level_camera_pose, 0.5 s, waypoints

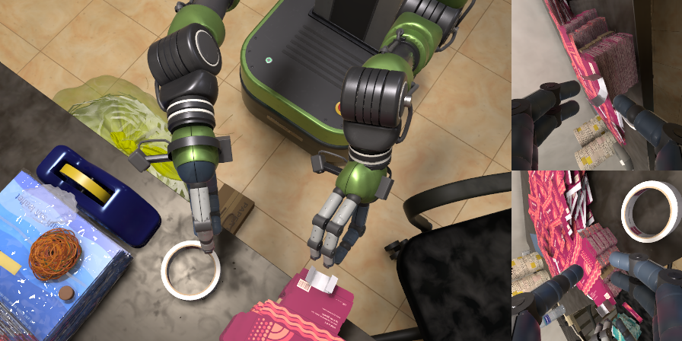R -62 681 153, 10 67 -74, -9 74 66, 26, tips 0 -22 146, 12 21 146, -12 21 146. L 115 740 136, -37 39 -84, 56 82 13, 34, tips 0 26 145, 12 -25 146, -12 -25 147. Camera 836, 1 94 34, 100 -1 0
R485670288510567426491574566026t500500500i500500500m500500500 L529685284463539416556582513034t500500500i500500500m500500500

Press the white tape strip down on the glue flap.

R485670288510567426491574566027i500499500 L528689279457543420521590537039t500502500i500498500m500498500
